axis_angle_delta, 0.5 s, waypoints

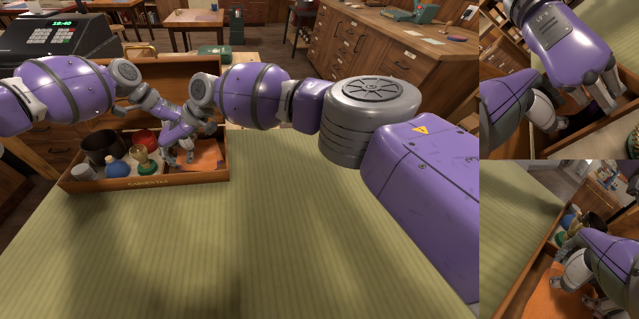R 527 186 46, 0 0 -100, -15 99 0, 22, tips 15 28 124, 24 65 125, 7 65 125, -10 40 66. L 606 198 47, 0 0 -100, -15 99 0, 22, tips 15 -28 124, 24 -65 125, 7 -65 125, -10 -41 66. Base. Head 3 48. Camera 185 4 438, 67 3 -74, 5 -100 0

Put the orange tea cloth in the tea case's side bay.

right position: 0.3 -1.2 -0.6; rotation: -0.07 0.92 -0.39 0.2; gripper: 2.2; thumb: 0.0 0.0 0.0; index: 0.1 0.1 0.1; middle: 0.0 0.0 0.0; ring: 0.0 0.1 0.0
left position: 0.1 -1.2 -0.8; gripper: 2.3; thumb: 0.0 0.0 0.0; index: 0.0 -0.1 0.1; middle: 0.0 0.0 0.0; ring: 0.0 0.0 -0.1
base: 0.0 0.0 0.0
